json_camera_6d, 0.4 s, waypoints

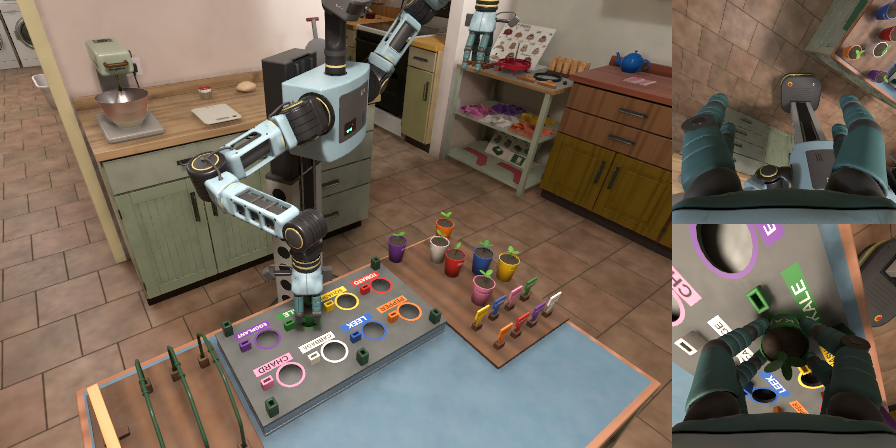R -62 194 929, -1 82 57, -6 -57 82, 30, tips 19 -22 131, 19 24 131, -19 24 131, -19 -23 131. L 407 -471 1201, -1 82 57, -46 50 -73, 112, tips 19 66 131, 19 -66 131, -19 -66 131, -19 66 131. Base. Camera 753, 1 -82 -57
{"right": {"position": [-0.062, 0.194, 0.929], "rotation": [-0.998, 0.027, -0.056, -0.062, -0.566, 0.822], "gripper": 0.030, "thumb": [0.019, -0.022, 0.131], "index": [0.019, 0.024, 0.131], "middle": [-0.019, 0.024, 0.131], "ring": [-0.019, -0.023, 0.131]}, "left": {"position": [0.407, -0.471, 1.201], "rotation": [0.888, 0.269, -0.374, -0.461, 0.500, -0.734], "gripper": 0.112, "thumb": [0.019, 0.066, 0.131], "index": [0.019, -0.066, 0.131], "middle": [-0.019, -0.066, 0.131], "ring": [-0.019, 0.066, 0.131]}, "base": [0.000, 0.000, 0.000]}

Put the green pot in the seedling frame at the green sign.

{"right": {"position": [-0.063, 0.191, 0.926], "rotation": [-0.998, 0.027, -0.056, -0.062, -0.566, 0.822], "gripper": 0.040, "thumb": [0.019, -0.028, 0.131], "index": [0.019, 0.030, 0.131], "middle": [-0.019, 0.030, 0.131], "ring": [-0.019, -0.029, 0.131]}, "left": {"position": [0.407, -0.471, 1.201], "rotation": [0.888, 0.268, -0.375, -0.461, 0.499, -0.734], "gripper": 0.112, "thumb": [0.019, 0.066, 0.131], "index": [0.019, -0.066, 0.131], "middle": [-0.019, -0.066, 0.131], "ring": [-0.019, 0.066, 0.131]}, "base": [0.000, 0.000, 0.000]}
